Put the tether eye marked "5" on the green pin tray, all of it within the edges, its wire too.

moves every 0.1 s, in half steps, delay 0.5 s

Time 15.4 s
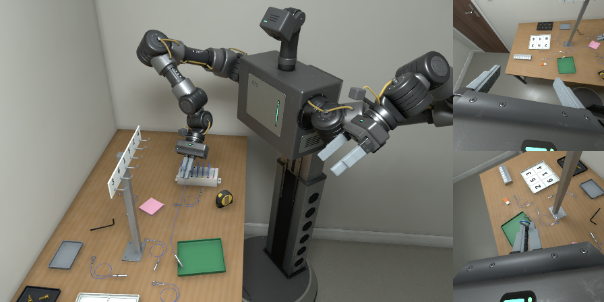C536 R466703493476567430405500533005e435610556 L557619404430568477504536593110e659598444

Re501500496
Re501500496
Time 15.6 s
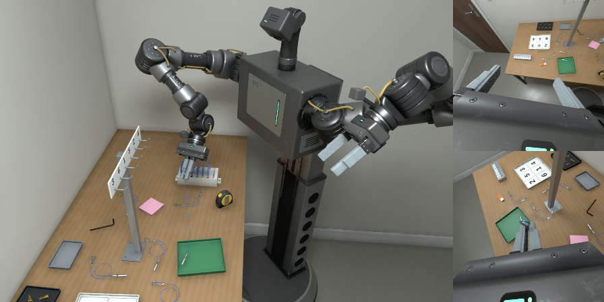C536 R465709498473567431407501536005e433618557 L557619404430568477504536593110e659598444

Re500502497
Re500504497
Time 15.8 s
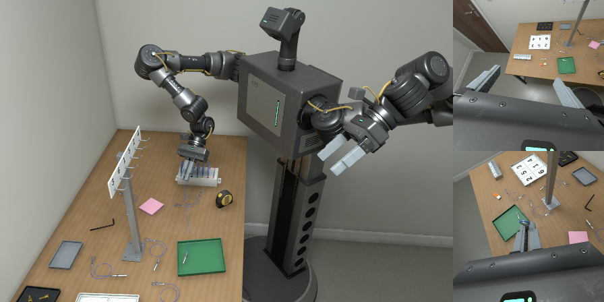C536 R465711500472567431407500538005e432621558 L556619404430568477504536593110e659598444

R500498497
R500492487500502500500
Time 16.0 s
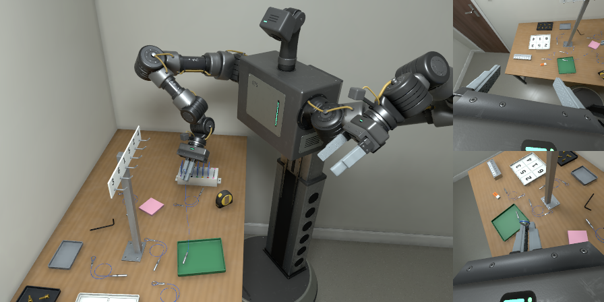C536 R465711500472567431407500537005e432621558 L557619404430568477504536593110e659599444

R502484473500506500500e544452440
R505472451500508500500e566440417
R508464433500512500500
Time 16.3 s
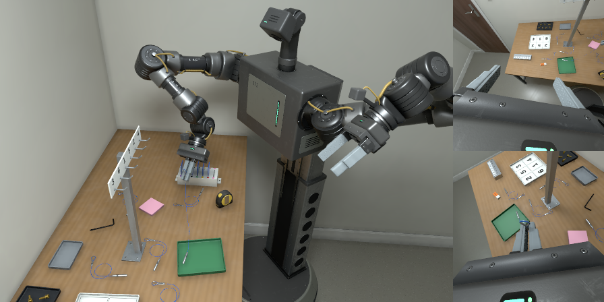C536 R465711500472567431407500537005e432621557 L557619404430568477504536593110e659598444

R508464423500514497500
R508468423498516496500e558470447
